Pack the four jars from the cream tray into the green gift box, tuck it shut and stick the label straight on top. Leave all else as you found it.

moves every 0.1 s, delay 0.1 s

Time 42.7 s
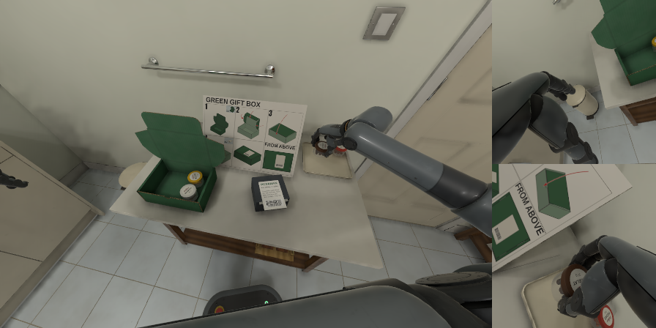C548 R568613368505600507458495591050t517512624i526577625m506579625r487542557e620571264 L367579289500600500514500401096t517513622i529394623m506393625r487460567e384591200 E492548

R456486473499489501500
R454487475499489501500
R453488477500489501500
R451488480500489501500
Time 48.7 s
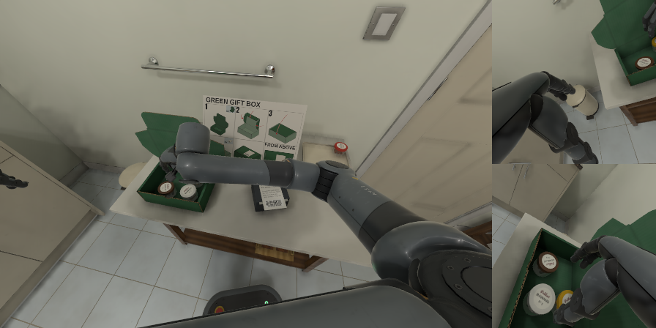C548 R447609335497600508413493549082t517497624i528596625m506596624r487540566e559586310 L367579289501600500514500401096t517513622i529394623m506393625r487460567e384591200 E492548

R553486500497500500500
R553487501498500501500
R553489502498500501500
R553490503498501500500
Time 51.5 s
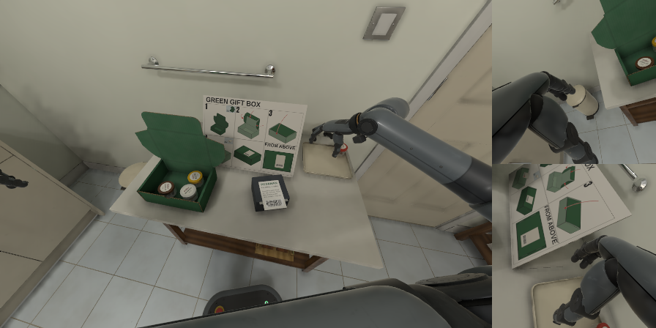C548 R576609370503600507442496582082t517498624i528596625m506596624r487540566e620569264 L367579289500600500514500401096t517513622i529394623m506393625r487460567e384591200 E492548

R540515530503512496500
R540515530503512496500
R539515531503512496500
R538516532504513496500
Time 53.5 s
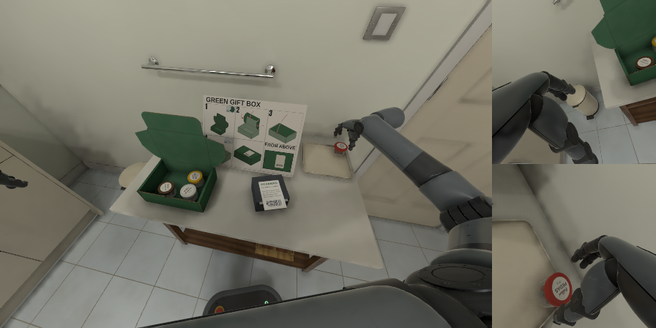C548 R611627397517598512475493597082t517498624i528596625m506596624r487540566e610580280 L367579289500600500514500401096t517513622i529394623m506393625r487460567e384591200 E492548

R501523501
R500520500
R500517499
R500510499
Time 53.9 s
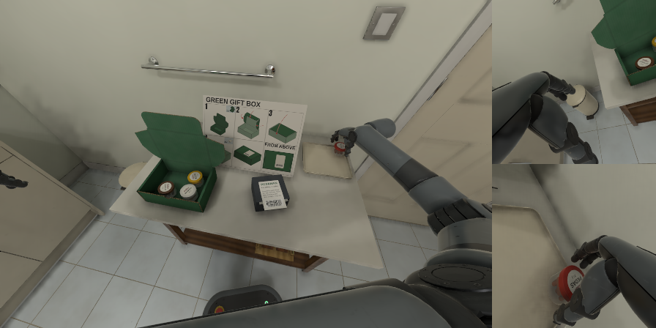C548 R611637398517598512475493597082t517498624i528596625m506596624r487540566e608584280 L367579289500600500514500401096t517513622i529394623m506393625r487460567e384591200 E492548

R500503500
hold
R500500500t500503500i500497500m500497500
Rt500508500i499491500m500491500
Rt500512500i499487500m500488500
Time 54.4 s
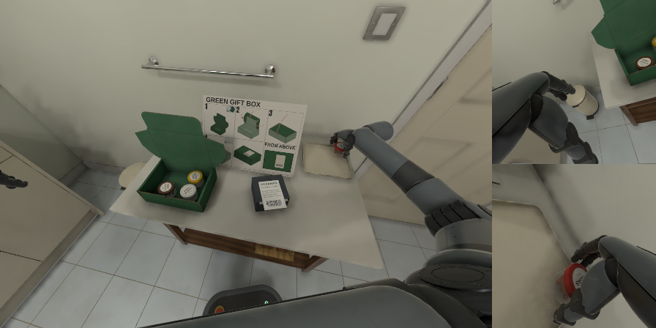C548 R611637398517598512475493597074t517501624i528592625m506592624r487540566e608584280 L367579289500600500514500401096t517513622i529394623m506393625r487460567e384591200 E492548

Rt500511500i499488500m500488500
Rt500511500i499488500m500488500
Rt500510500i500495500m500495500
Rt500498500i500499500m500499500
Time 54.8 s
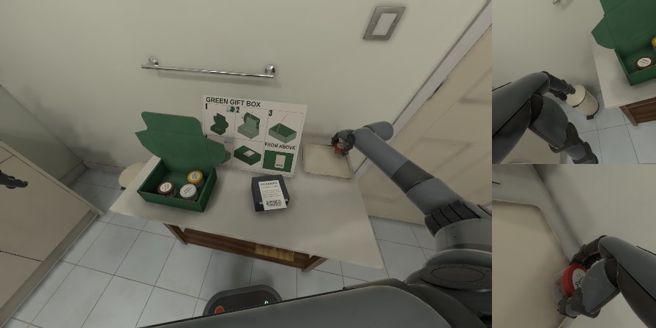C548 R611637398517598512475493597052t517511624i526579625m506581625r487540566e607584280 L367579289500600500514500401096t517513622i529394623m506393625r487460567e384591200 E492548

Rt500504500i500499500m500498500r500500499
Rt501511499i500495500m500494499r500500497
Rt501516498i499493499m500492498
R500498500r500500497
R500488500t501517498i499491499m500490498r500500497
R499476499r500500497
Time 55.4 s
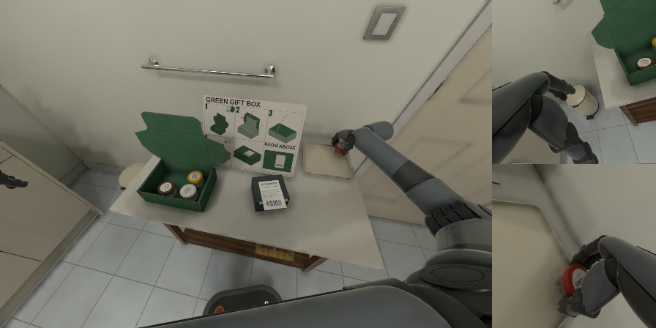C548 R611636397517598512475493597050t517512624i526578625m506580624r487540562e608583280 L367579289500600500514500401096t517513622i529394623m506393625r487460567e384591200 E492548

R492465493500498500500r500500497
R483460486499495500500r500500497
R472465479499491501500e516481483
R463474473500489501500e516483479
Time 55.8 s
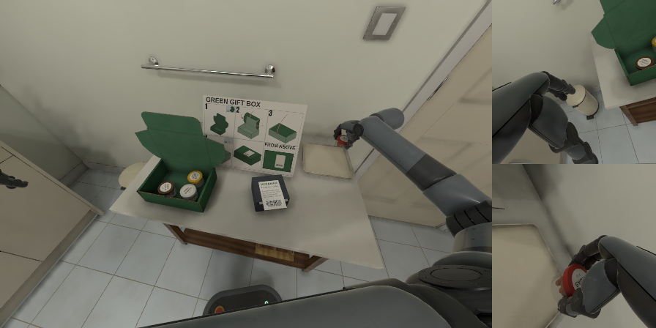C548 R604621392516598513468493595050t517512624i526577625m506579624r487540559e614577275 L367579289500600500514500401096t517513622i529394623m506393625r487460567e384591200 E492548

R459480471500489501500r500501499
R457483471499488502500
R456485471499488501500
R455486472499488501500r500501499
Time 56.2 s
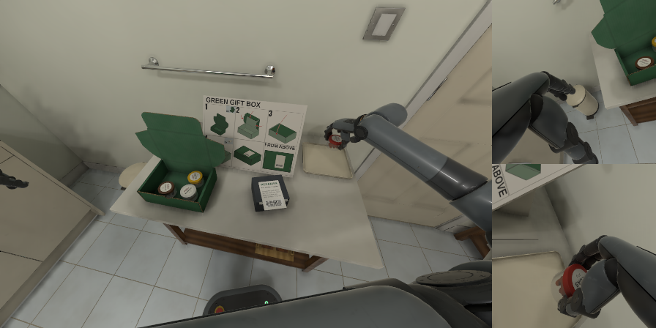C548 R585613379513598515453492588050t517512624i526577625m506579624r487541558e619572266 L367579289500600500514500401096t517513622i529394623m506393625r487460567e384591200 E492548

R455487472499488501500
R454488473499488501500
R453489474500489501500
R453490475500489501500
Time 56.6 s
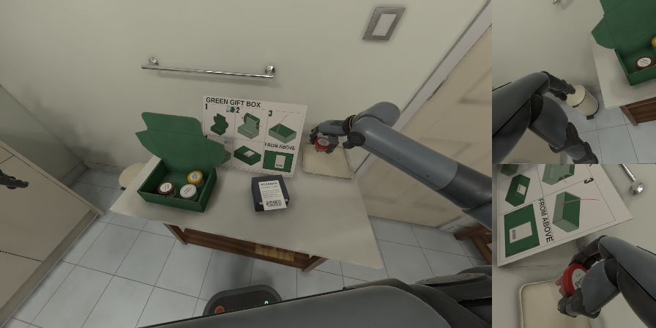C548 R565608367509598517438492578050t517512624i526577625m506579624r487542557e620570263 L367579289500600500514500401096t517513622i529394623m506393625r487460567e384591200 E492548

R452491476500489501500
R451492477500489501500
R451493478499490501500
R451493478499490501500
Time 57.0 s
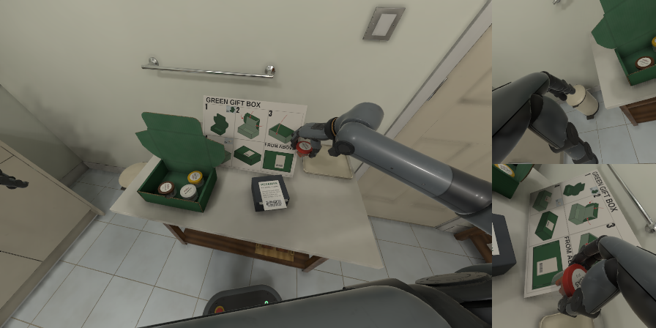C548 R544604357506598518427492567050t517512624i526577625m506579624r487542557e619571267 L367579289500600500514500401096t517513622i529394623m506393625r487460567e385591200 E492548

R450494480500490501500
R449495482500491501500
R449496483500492500500
R448497484500492500500
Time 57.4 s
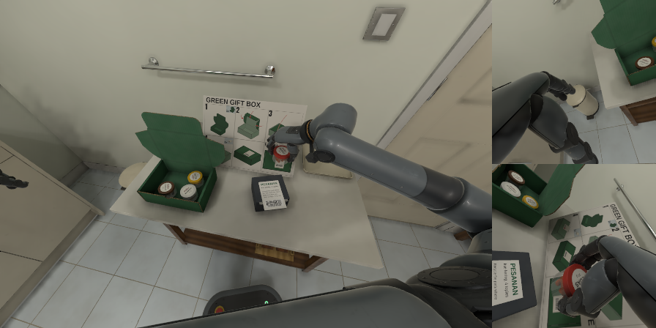C548 R522602348503598518418492557050t517512624i526577625m506579624r487542557e613576277 L367579289500600500514500401096t517513622i529394623m506393625r487460567e384591200 E492548

R448498486501492501500
R447499487501493501500
R447499489500494500500
R447500491500494500500
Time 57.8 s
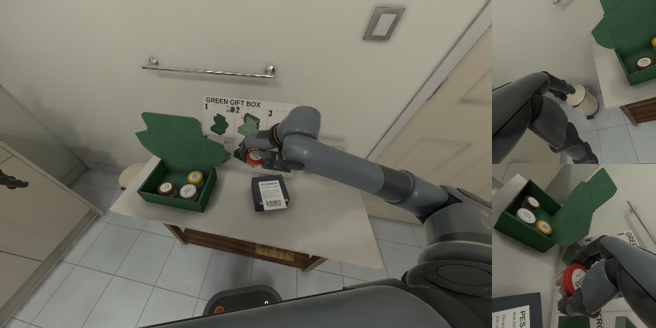C548 R498602343501598519412492548050t517512624i526577625m506579624r487542557e599583291 L367579289500600500514500401096t517513622i529394623m506393625r487460567e384591200 E492548

R446502493500495500500
R446503495500496501500
R446504498500497501500
R446505500501498500500
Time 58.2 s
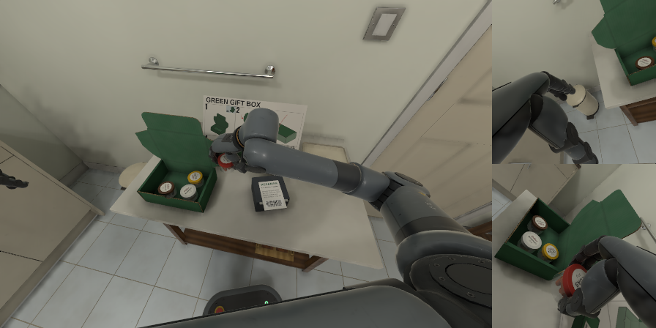C548 R475603340500598519410492542050t517512624i526577625m506579624r487542557e580586303 L367579289500600500514500401096t517513622i529394623m506393625r487460567e385591200 E492548

R447506503
R447508506
R448510509500501500500
R449510512500502500500
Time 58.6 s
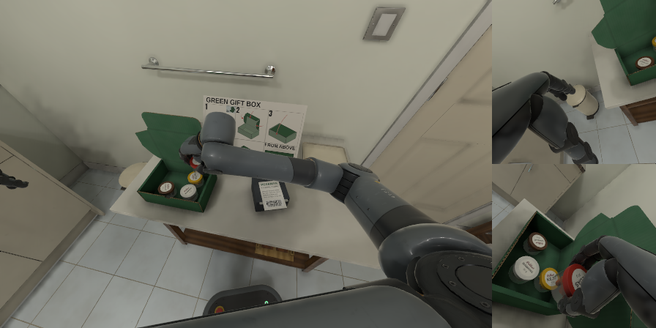C548 R451607343502598520409493542050t517512624i526577625m506579624r487542557e558586310 L367579289500600500514500401096t517513622i529394623m506393625r487460567e385591200 E492548

R450511515501504501500
R451513519501505501500
R452514521501506500500
R456513520501506500500
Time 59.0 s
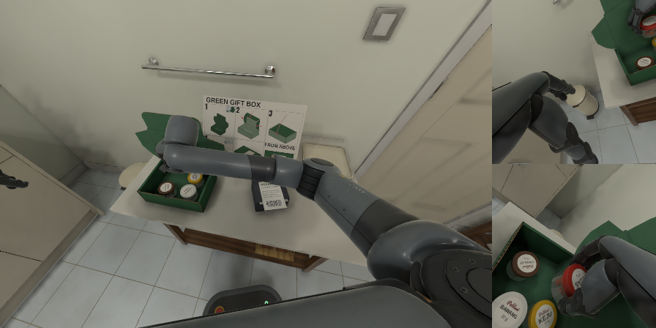C548 R429612350504598520412494548050t517512624i526577625m506579624r487542557e535583310 L367579289500600500514500401096t517513622i529394623m506393625r487460567e385591200 E492548

R474508513
R492503505
hold
R503500502500501501500 L502499501
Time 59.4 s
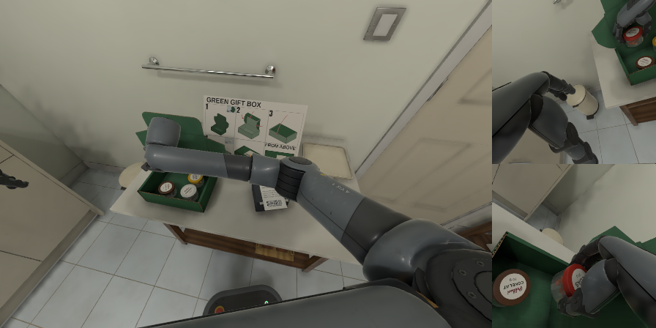C548 R422614353504598521414493550050t517512624i526577625m506579624r487542557e528581309 L367579289500600500514500401096t517513622i529394623m506393625r487460567e385591200 E492548

hold
R500503500 L499500499
R500515500
R500528500
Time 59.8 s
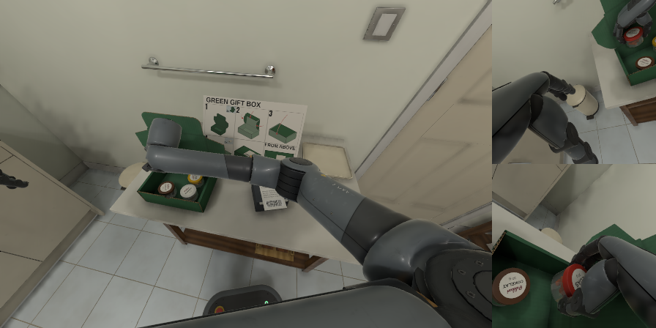C548 R422617353504598520414493551050t517512624i526577625m506579624r487542557e528582308 L367579289500600500514500401096t517513622i529394623m506393625r487460567e385591200 E492548

R501534500
R500534500
R500531499
R500526499 L500500500
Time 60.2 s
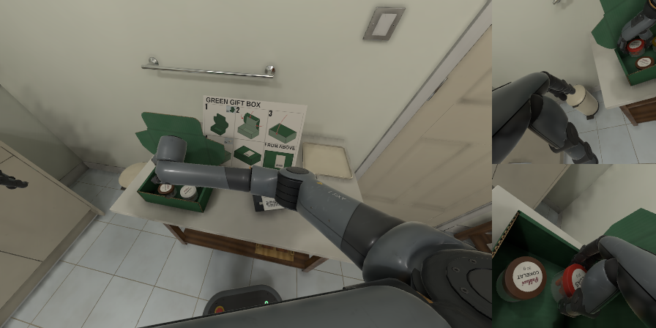C548 R422632353504598520414493551050t517512624i526577625m506579624r487542557e528588305 L367579288500600500514500401096t517513622i529394623m506393625r487460567e385591200 E492548

R501520500e500504498
R501513500t501513499i500494499m500493499r500501500
R500506501t500504500i500498500m500498500
Rt500499500i500501500m500501500r500499500
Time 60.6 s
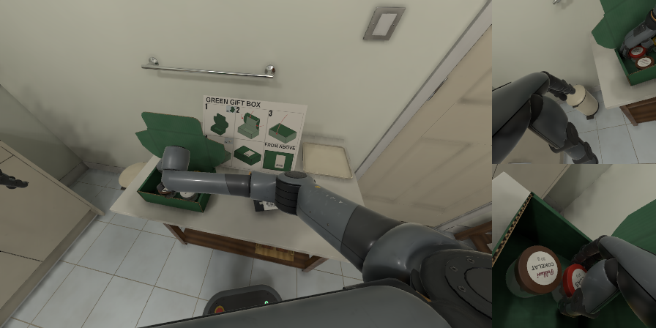C548 R422638353504598520414493551051t517511624i526577625m506580625r486543557e527589304 L367579289500600500514500401096t517513622i529394623m506393625r487460567e385591200 E492548

Rt500499500i500501500m500501500r500499500
Rt500499500i500502500m500502500
Rt500498500i500502500m500502500
Rt500495500i501507500m500505500r500500502
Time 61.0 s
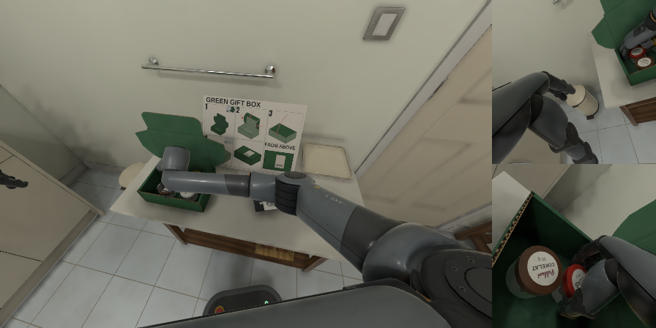C548 R422638353504598520414493551055t516509624i527580625m506582625r487542557e527589304 L367579289500600500514500401096t517513622i529394623m506393625r487460567e385591200 E492548

Rt500494500i501508500m500506500r500499505
Rt500497500r500498506
Rr500499506
R501498500r500500505
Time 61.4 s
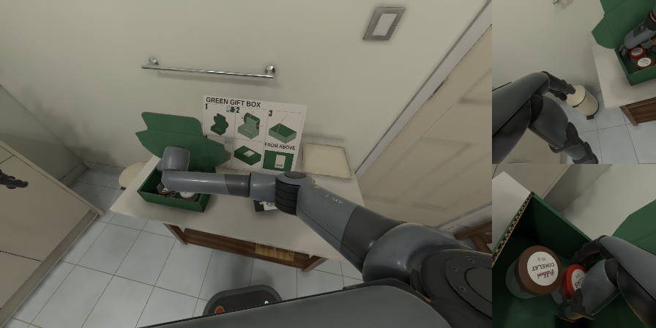C548 R422638353504598520414493551066t516505624i527587625m506588625r487540563e527589304 L367579289500600500514500401096t517513622i529394623m506393625r487460567e385591200 E492548

R501485500
R501470499t500502500i500498500m500497500
R505459495500501502500t500508500i499492500m500492500
R510456490500501506500t500511500i499489500m500488500
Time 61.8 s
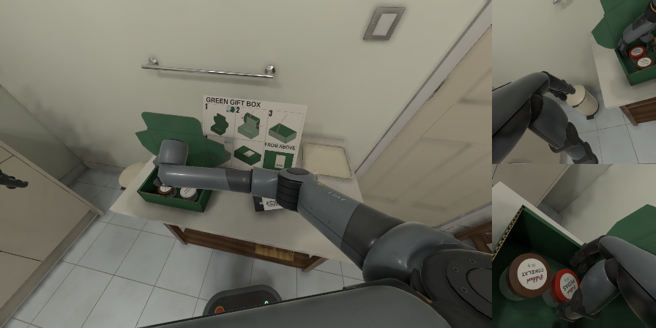C548 R423626352503598520414492551061t516507624i527585625m506584625r487540566e530587306 L367579289501600500514500401096t517513622i529394623m506393625r487460567e385591200 E492548

R520465481501502511500t500511500i499489500m500488500
R530478473501504515500t500510500i499488500m500488500
R535485472500505517500t500509500i499494500m500494500
R536486475499505518500t500509500i499494500m500495500e550528481 L503499503501500500500t500497501i500502501m500503500
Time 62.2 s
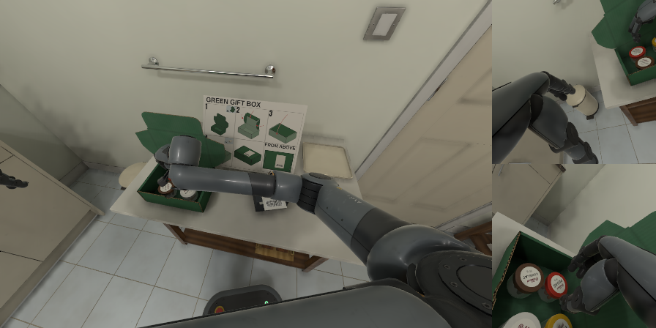C548 R434614342483596522421474555033t516521624i526570625m506570625r487540566e548596304 L367579289501600500514500401096t517513622i529394623m506393625r487460567e384591200 E492548

R535485479498504518500t501502499i500497499m500497499 L511498518504502500500t500492502i499508501m500508500
R536484483498504518500t500501500i500497500m500498500 L521497535507504499500t500488502i499511501m500512500
R537484489497504517500t500502500m500499500 L527496543509504499500t500490501i499512500m500512500
R538482494495504517500t500508499i500496500m500497499r500500499 L530495543509504499500t500489500i499511500m500512500
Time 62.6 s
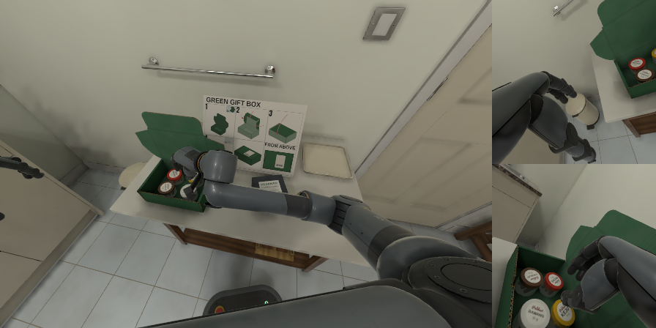C548 R449607335459589521434455560026t517524624i525567625m506567625r487540566e568606293 L374578302502600509510509401079t517501624i528406625m506405625r487460567e382590205 E492548

R538480499494504517500t500501500i500499500m500499500r500500501 L531493541509504499500t500491500i499512500m500512500
R539480502494504517500t500499500i500501500m500501500r500500501e537505472 L531493540509504499500t500490500i499512500m500512500
R539479507493504517500e535500474 L532492540509503499500t500490500i499511500m500512500
R540477511492504516500t500499500m500501500e532496476 L533491539509502499500t500491500i499512500m500512500
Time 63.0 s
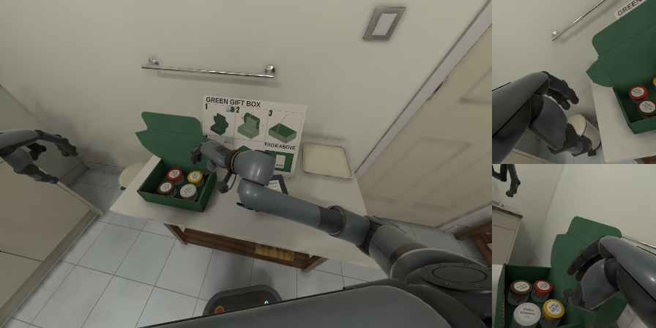C548 R465597335438577516451447569024t517526623i525567625m506567624r487540567e584608281 L388575320504598521504521402052t517489624i526421625m506421625r487460567e378588215 E492548

R540476514491505516500e529493480 L535489537508502499500t500491500i499512500m500512500
R539477517490505515500e527490484 L537488535507502500500t500491500i499506500m500505500
R539476520490505514500 L539487533506501500500t500490500i500504500m500505500
R540475522489505514500 L540486531505501499500t500497499i500504499m500503499
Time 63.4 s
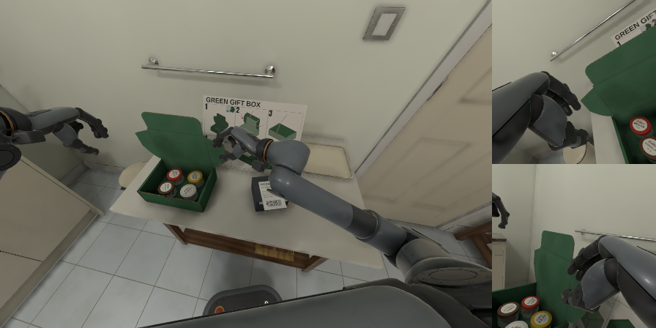C548 R482586343423563510468449580024t517526623i525567625m506567624r487540567e596604273 L404570336505595530502530404030t517478624i525432625m506431625r487460567e374581227 E492548

R540476523488506513500 L541484529505500499500t501486496i499509498m500510497r500500497
R539476524487506512500 L542482526504499500500t500498499i500501500m500501500r500500499
R538477525487507511500 L544480523503498500500t500490498i500503499m500503499r500500499
R538478525487507510500 L545479521502497500500t499503502i500495501m500496502r500500502
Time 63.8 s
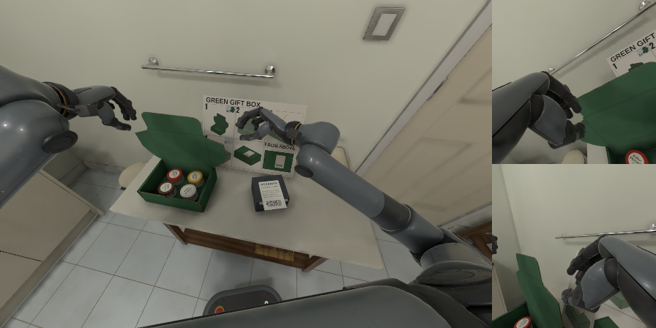C548 R498575353413550507485461591024t517526623i525567625m506567624r487540567e605596271 L422562347505594534504534406017t517470622i525437624m506436624r487460565e374573245 E492548

R537479524486508509500 L545479518501496501500m500497501
R536479523486509508500 L546478516500496501500r500500501
R535481521486509506500 L546477513499495501500t500502500
R534482519486509505500 L547476511498494502500
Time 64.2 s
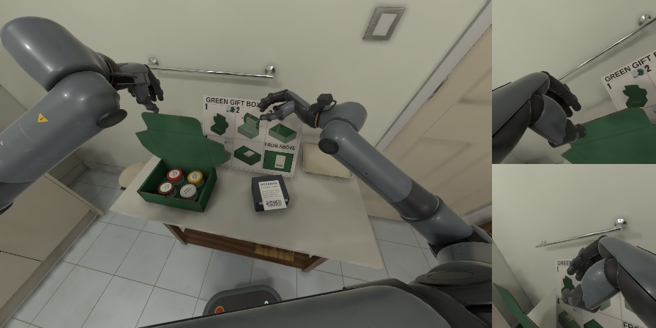C548 R514566363409541508500481598024t517526623i525567625m506567624r487540567e609590271 L442553354501594534510533406023t517473624i525433625m506433625r487460567e382565269 E492548

R534484517485510505500e509484501 L547475510498494503500
R531486514486510504500 L544477508498494502500
R518491508492506502500 L527486504499496501500
R505496502 L509495501
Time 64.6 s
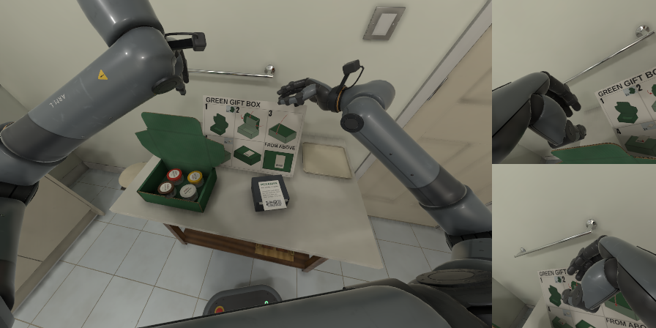C548 R526560370408537512513500599024t517526623i525567625m506567624r487540567e611584271 L458544358494595530517531406024t517473623i525433625m506433625r487460567e395556286 E492548

hold
hold
R500500500500500500500
hold
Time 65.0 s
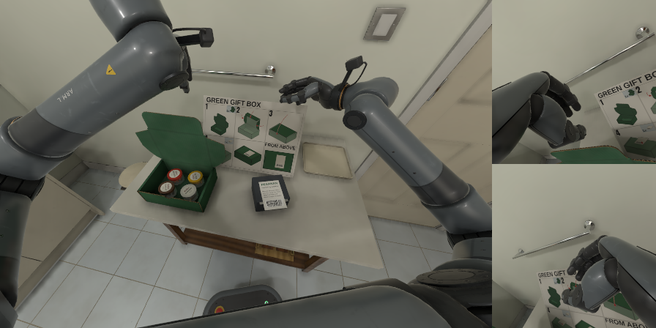C548 R526560370408538513513500599024t517526623i525567625m506567624r487540567e612584272 L459544358495595531517531406024t517473623i525433625m506433625r487460567e396556287 E492548

hold
R499500500 L500500500
R499500500 L500500500
hold
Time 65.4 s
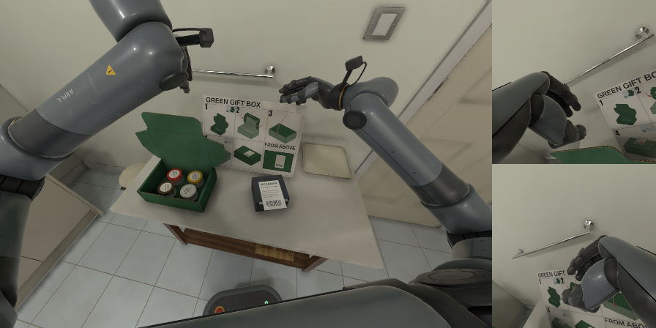C548 R526560370408537513513500599024t517526623i525567625m506567624r487540567e612584272 L459544358495595531517531406024t517473623i525433625m506433625r487460567e396556287 E492548

hold
B500500498
B500500493
B499500486
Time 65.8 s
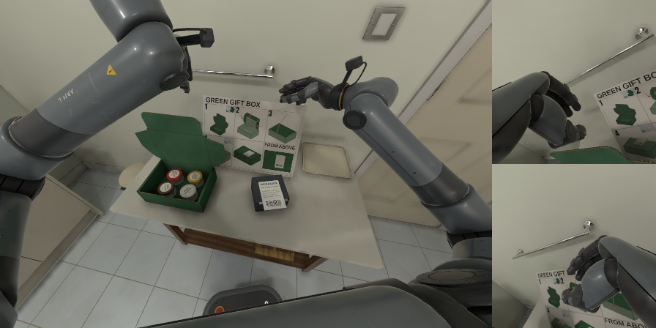C548 R526560370408537513513500599024t517526623i525567625m506567624r487540567e612584272 L459544358495595531517531406024t517473623i525433625m506433625r487460567e396556287 E492548

B499500479
B499500472
R501500499 B498500466
R501500499 L501500500 B497500460
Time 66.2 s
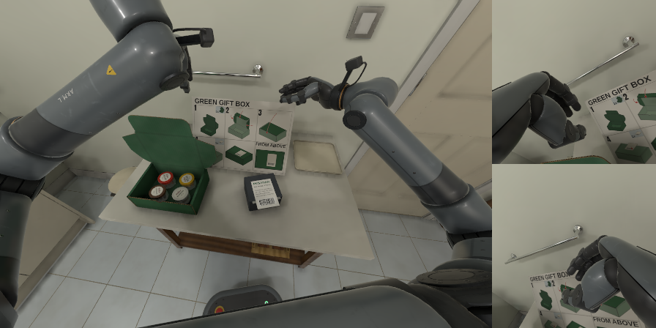C548 R526560370408537513513500599024t517526623i525567625m506567624r487540567e612584271 L459544358495595531517531406024t517473623i525433625m506433625r487460567e396556287 E492548

B497500454
L501499500 B497500449
R501500500 B497500444
R501500500500501500500 L501500500 B497500438
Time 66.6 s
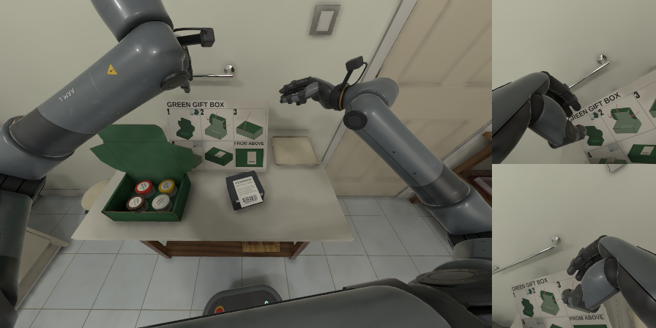C548 R526560370408537512513500599024t517526623i525567625m506567624r487540567e612584271 L459544358495595531517531406024t517473623i525433625m506433625r487460567e396556287 E492548

B497500433
B496500430
B495500426
B495500422
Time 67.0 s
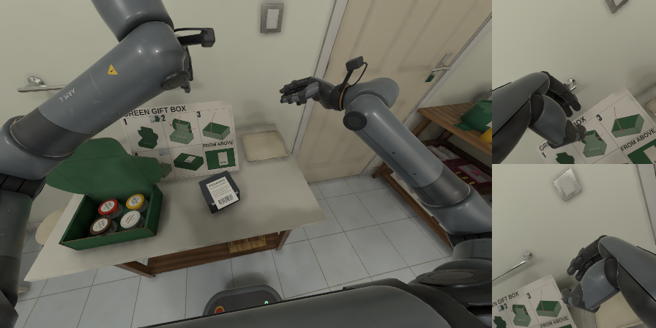C548 R526560370408538513514500599024t517526623i525567625m506567624r487540567e612584271 L459544358495595531517531406024t517473623i525433625m506433625r487460567e396556287 E492548

R501499499 B496500419
R501500500 L501500500 B496500418
B495500416
B495500415
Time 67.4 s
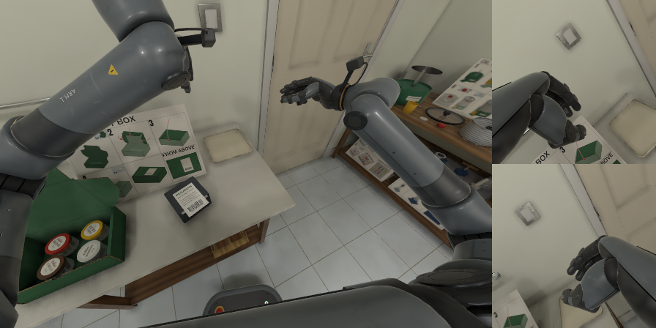C548 R526560370408537513514500599024t517526623i525567625m506567624r487540567e612584271 L460544358495595530517531406024t517473623i525433625m506433625r487460567e396555287 E492548

B495500414
B495500415
B495500416
B495500417
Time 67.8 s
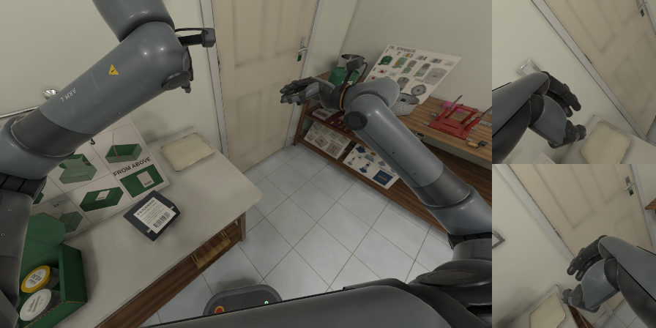C548 R526560370408537513514500599024t517526623i525567625m506567624r487540567e612584271 L460544358495595531517531406024t517473623i525433625m506433625r487460567e396555287 E492548

B495500419
B496500421
B496500424
B496500428
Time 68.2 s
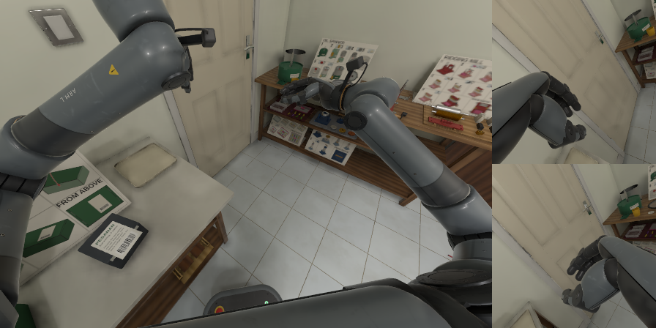C548 R526560370408537513514500599024t517526623i525567625m506567624r487540567e612584271 L460544358495595531517531406024t517473623i525433625m506433625r487460567e396556287 E492548

B496500433
B496500437
B496500442
R499499500 L499500499 B497500448
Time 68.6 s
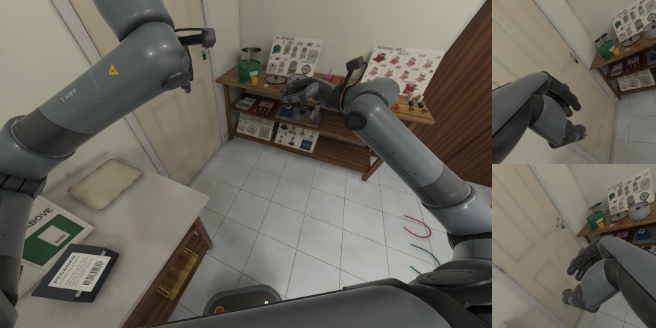C548 R526560370408537513514500599024t517526623i525567625m506567624r487540567e612584271 L460544358495595531517531406024t517473623i525433625m506433625r487460567e396555287 E492548

B497500454
L498500500 B497500460
R499500500 B498500466
B499500472
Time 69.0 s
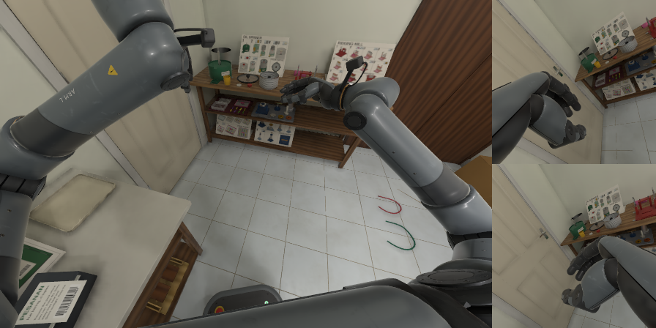C548 R526560370408537513514500599024t517526623i525567625m506567624r487540567e612584271 L459544358495595531517531406024t517473623i525433625m506433625r487460567e396556287 E492548

R499500500 B499500479
B499500486
R498500500500499500500 L498500500 B499500493
B497500499
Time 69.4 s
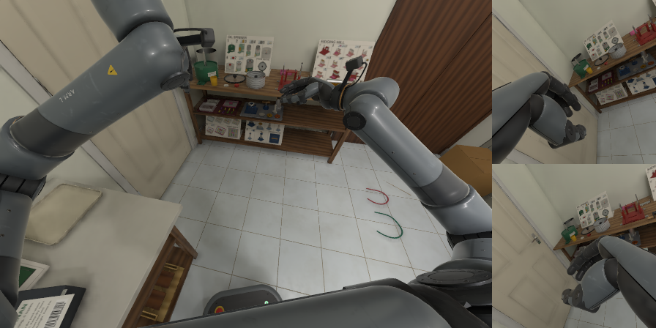C548 R526560370408537513514500599024t517526623i525567625m506567624r487540567e612584271 L459544358495595531517531406024t517473623i525433625m506433625r487460567e396556287 E492548

B492500503
B483500507
B474500509
B465500511
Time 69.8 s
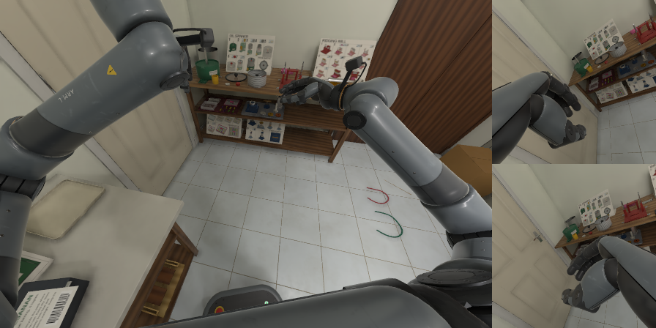C548 R526560370408537512513500599024t517526623i525567625m506567624r487540567e612584271 L459544358495595530517531406024t517473623i525433625m506433625r487460567e396556286 E492548

B457500513
B450499516
B445499518
L500499498 B440499519
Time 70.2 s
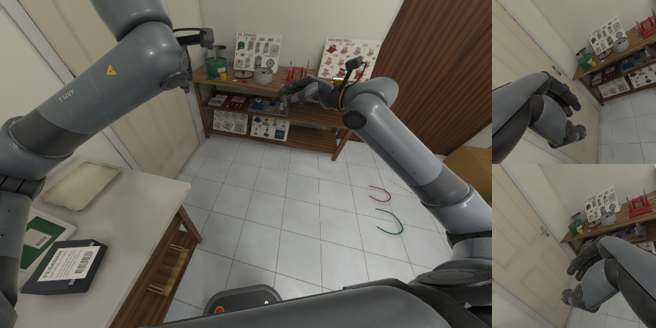C548 R526560370408537512513500599024t517526623i525567625m506567624r487540567e612584271 L459544358495595530517531406024t517473623i525433625m506433625r487460567e396556286 E492548

B436499520
R500499498 L500499498 B433499523
B432498524
B431498524
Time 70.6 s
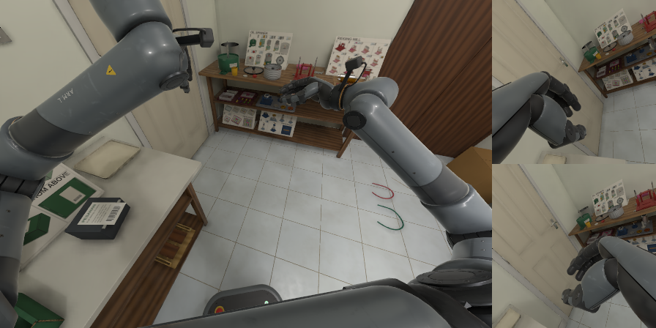C548 R526560370408537513513500599024t517526623i525567625m506567624r487540567e612584272 L459544358495595531517531406024t517473623i525433625m506433625r487460567e396556287 E492548

B432499522
B435499520
B438499521
B442499521
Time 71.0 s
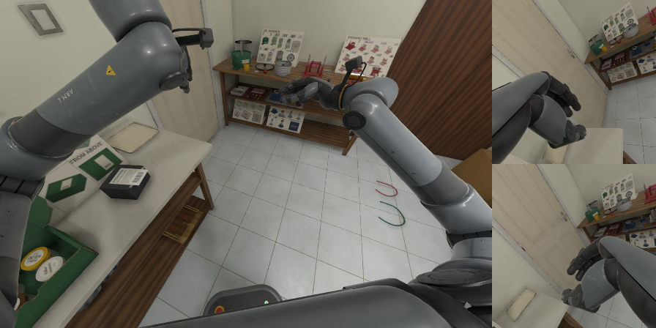C548 R526560370408537513513500599024t517526623i525567625m506567624r487540567e612584272 L459544358495595531517531406024t517473623i525433625m506433625r487460567e396556287 E492548

B449499518
B455499515
L501501502 B462499512
R501501502 B471500509
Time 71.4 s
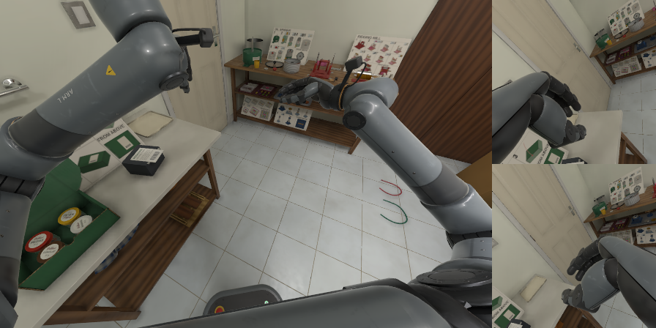C548 R526560370408537513514500599024t517526623i525567625m506567624r487540567e612584272 L459544358495595531517531406024t517473623i525433625m506433625r487460567e396556287 E492548

B480500506
B488500503
B496500504
B502500509
